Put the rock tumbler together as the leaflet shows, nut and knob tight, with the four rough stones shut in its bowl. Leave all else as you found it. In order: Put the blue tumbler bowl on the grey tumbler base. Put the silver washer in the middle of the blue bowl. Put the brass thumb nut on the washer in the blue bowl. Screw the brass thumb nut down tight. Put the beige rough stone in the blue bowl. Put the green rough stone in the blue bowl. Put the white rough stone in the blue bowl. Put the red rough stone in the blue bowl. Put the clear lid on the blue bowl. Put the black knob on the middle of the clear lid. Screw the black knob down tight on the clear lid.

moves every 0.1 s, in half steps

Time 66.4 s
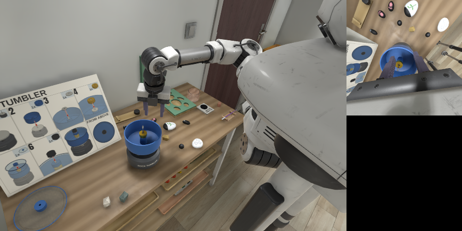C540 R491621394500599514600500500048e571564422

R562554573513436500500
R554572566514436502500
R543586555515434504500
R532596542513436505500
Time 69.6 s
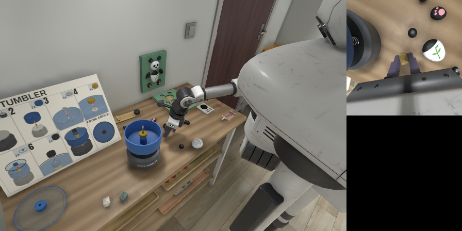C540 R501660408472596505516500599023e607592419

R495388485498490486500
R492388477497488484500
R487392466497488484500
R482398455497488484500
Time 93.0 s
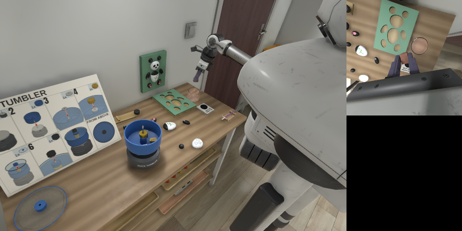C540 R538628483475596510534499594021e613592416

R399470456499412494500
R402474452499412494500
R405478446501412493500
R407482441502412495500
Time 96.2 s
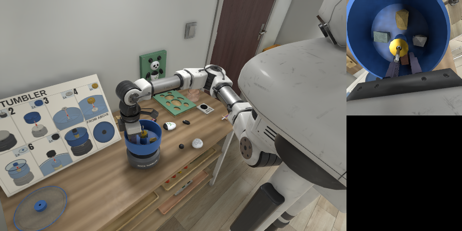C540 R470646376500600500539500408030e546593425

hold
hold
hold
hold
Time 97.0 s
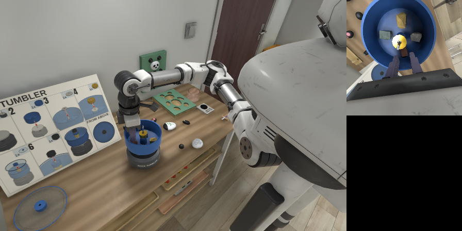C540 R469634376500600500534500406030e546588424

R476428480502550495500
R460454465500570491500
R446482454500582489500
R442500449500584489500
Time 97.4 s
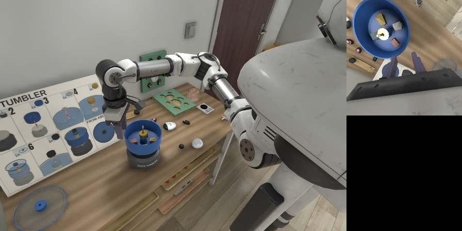C540 R461626369507600499486500401047e535578419

R441510448499584492500
R441516448497584493500
R441520448495584494500
R439524449493584494500
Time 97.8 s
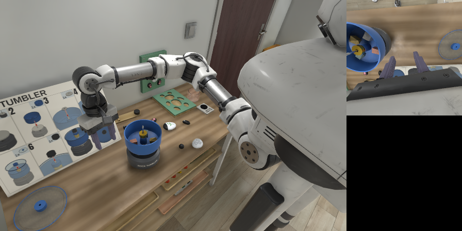C540 R449630358510599492434500425049e522577412

R439524449493584494500
R440526450491584495500
R440528450490584498500
R440528450490584498500
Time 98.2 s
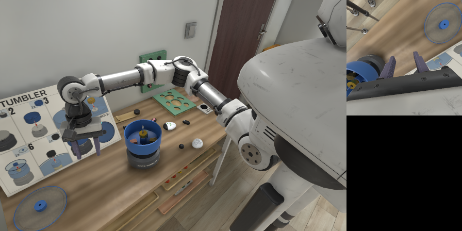C540 R437635348505598481404500473049e513579406

R438530451491582500500
R437530449489582500500
R436532452490584502500
R437530454491584504500
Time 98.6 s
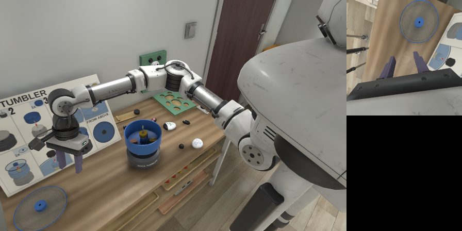C540 R425641338493597475405501530049e507581401

R438532456492584506500e477490473
R436532456493584508500
R437532458493584508500
R437532458493584510500
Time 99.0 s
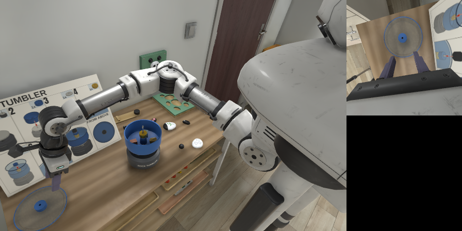C540 R412648329475595480437500577049e501579394

R439534462493584510500
R441532463496580511500
R451526470498566510500
R466518478499548507500
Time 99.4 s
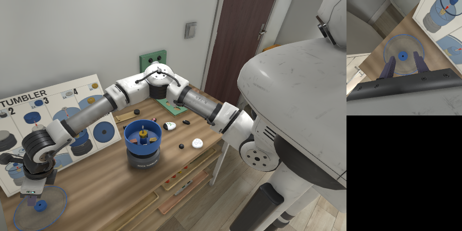C540 R402654322463592493482500598049e493577382

R482510490500528504500
hold
R497500499
R500500500
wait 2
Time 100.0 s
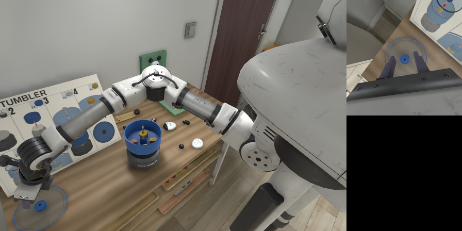C540 R400655321461592496490500600049e491577379

hold
R507518497
R513534494
R513546494
R507544497
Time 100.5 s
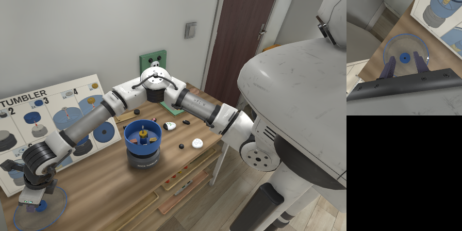C540 R402660320461592496490500600049e491579379

R504542498
R502536499
R501524502
hold
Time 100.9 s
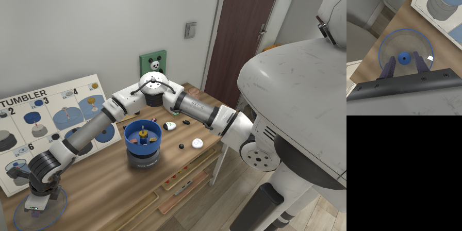C540 R402667320461592496490500600049e490583379

hold
R500500500500500500460
R500500500500500500460
R500500500500500500460
hold
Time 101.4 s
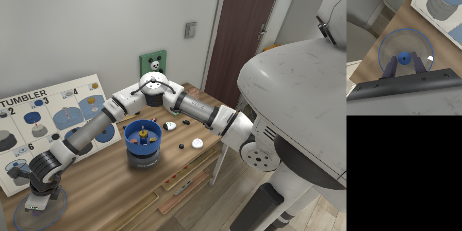C540 R402667320461592496490500600033e490583379

R500500500500500500467
hold
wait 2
R500474500
R503446503
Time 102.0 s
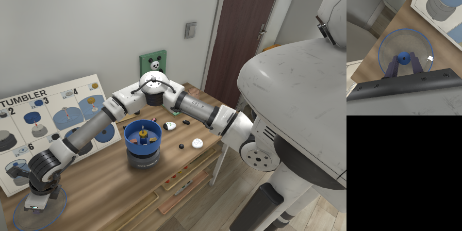C540 R402664320461592496490500600032e490582379

R521420517500506500500
R547416536500512500500
R563418551500516500500
R574426556501516497500e560458565
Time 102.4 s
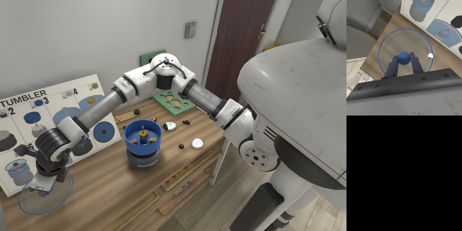C540 R410650326460592499497500600032e497570386

R577434559501516497500e563492577
R581438562499516498500e567508579
R582440564500518500500e573504574
R583440566500518500500e577490564
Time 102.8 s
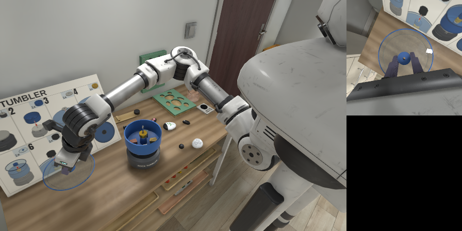C540 R428635340461592504510500600032e511569401

R583442566500516500500e577498559
R583444566499516498500e583496557
R585448567499516498500
R587450566499516498500e591494545
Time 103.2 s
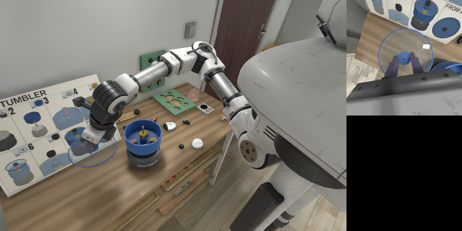C540 R444624353461592508520500598032e528567412

R588452568500516500500e591514545
R588456568500516500500e595512540
R589460570499518498500e603500532
R591464571501518497500e610494525
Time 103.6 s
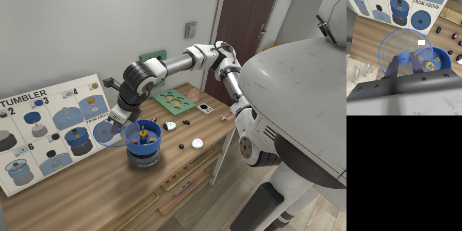C540 R462616367463592512532500595032e547568420

R592476572502516499500
R589492570500516500500
R568516553499514498500
R542532534499510498500
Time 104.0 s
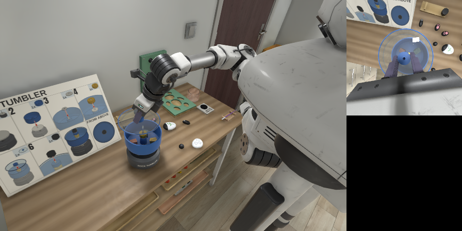C540 R477616379464592516541500591032e569570424

R517528514
R507512506500502500500
hold
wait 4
R500502500
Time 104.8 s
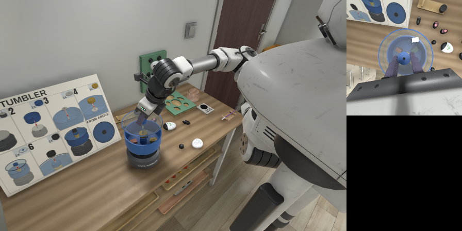C540 R479618380465592517542500591032e572572424

R502510499
R502524499
R500538500
R500544500
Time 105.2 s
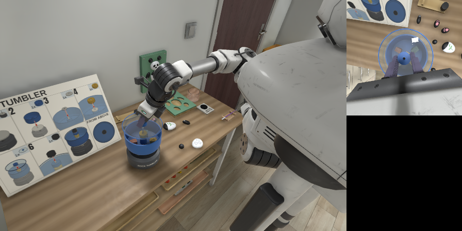C540 R479621380465592517542500591032e572573425

R500542500
R502526499
R500510500
R500500500
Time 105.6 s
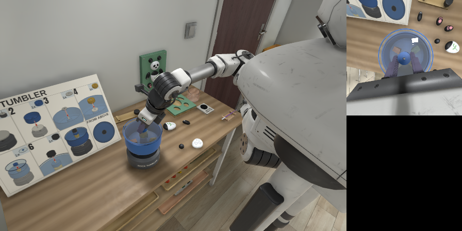C540 R479628380465592517542500591032e572576425

hold
hold
R500510500
R500520500
R502518499
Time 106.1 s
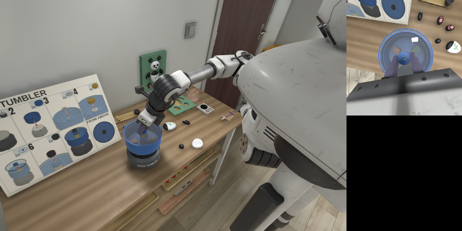C540 R479630380464592517542500591032e572577425

hold
hold
R500504500
R500500500500500500514
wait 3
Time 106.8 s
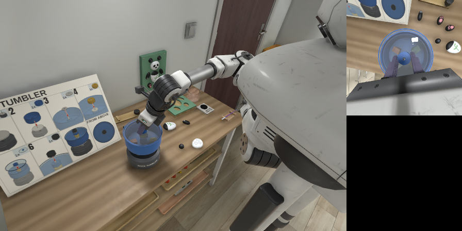C540 R479630380464592517542500591040e572577425

hold
hold
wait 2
R500474500
R498448505499496498500
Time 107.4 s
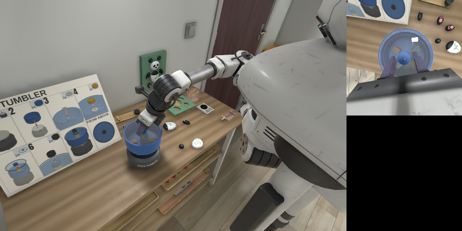C540 R479629380464592516542500591046e572576425

R492438530498482495500
R483448560495468489500e519516502
R476480588495460485500e512534508
R475510599497458484500e500542509
